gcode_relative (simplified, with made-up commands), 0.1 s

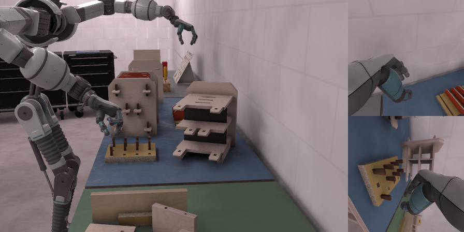R 396 -617 125, 15 -77 -62, 98 20 -2, 6, tips 22 39 153, 23 77 155, 9 54 93. L 811 356 415, -1 -47 -88, -100 2 -1, 42, tips 21 -27 153, 34 -89 154, 9 -89 154. Base. Camera 549 -2011 565, 7 96 -26, 100 -8 -1

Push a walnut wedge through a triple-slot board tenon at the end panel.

T1 G91 G1 X-1.6 Y-0.5 Z-3.5 A2.9 B-1.6 C-3.0 S6.0
T2 G91 G1 X0.0 Y0.0 Z0.0 A0.0 B0.0 C0.0 S42.2
